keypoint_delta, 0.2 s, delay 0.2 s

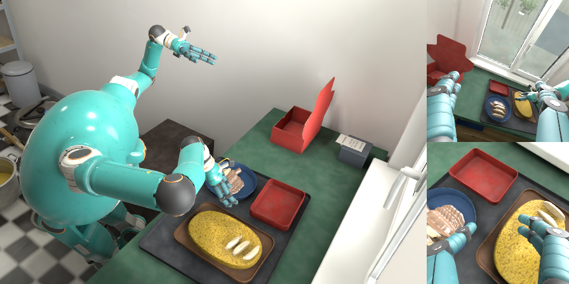R 107 867 824, 57 82 -2, 9 -9 -99, 72, tips 0 -46 145, 12 43 147, -12 43 146. L -3 576 1246, 82 18 -54, -46 -34 -82, 126, tips 0 75 145, 12 -74 147, -12 -74 147. Base. Camera 986, 4 62 79, 100 -6 0

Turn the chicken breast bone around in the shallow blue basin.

R502488527466502522508510558t500508500i500494500m500493500 L500500500 B500500500
